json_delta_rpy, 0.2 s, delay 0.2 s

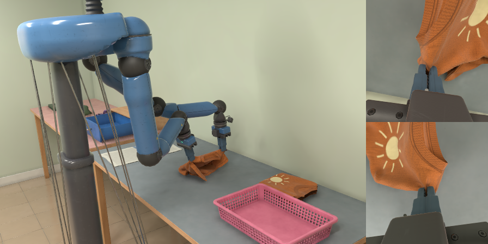R 437 7 128, 27 5 -96, 15 -99 -1, 3. L 642 19 126, 7 0 -100, -8 100 -1, 7. Base. Camera -467 -1427 759, 50 83 -25, 85 -53 -6

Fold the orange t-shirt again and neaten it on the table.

{"right": {"position": {"x": 0.0, "y": -3.9, "z": 11.2}, "rotation": {"roll": 3.0, "pitch": -1.5, "yaw": 0.5}, "grip": 0.01}, "left": {"position": {"x": -0.4, "y": -2.0, "z": 12.3}, "rotation": {"roll": -0.5, "pitch": -1.8, "yaw": 0.5}}}
